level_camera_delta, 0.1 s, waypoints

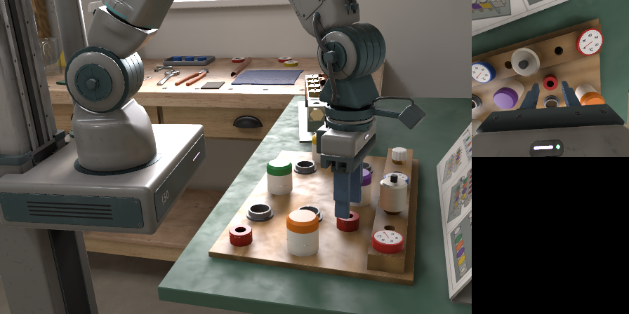R 148 345 678, 0 100 0, -49 0 -87, 45. Base. Camera 397, -2 36 93, 100 6 0

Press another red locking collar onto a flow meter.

R500510501 B500500500
